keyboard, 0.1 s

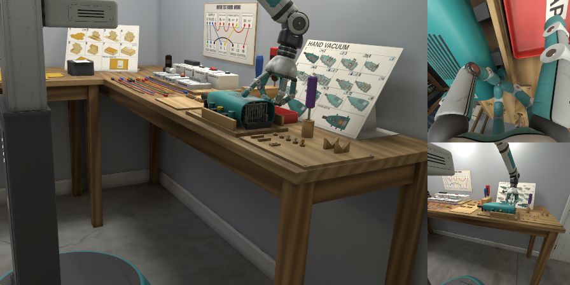R 191 252 1367, -23 96 -13, 74 9 -66, 6, tips 0 -11 132, 104 -34 136, 7 9 133, -7 9 133, -104 -34 136. Base. Camera 1179, 1 27 96, 100 -4 0

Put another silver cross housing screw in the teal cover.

> f1 x3
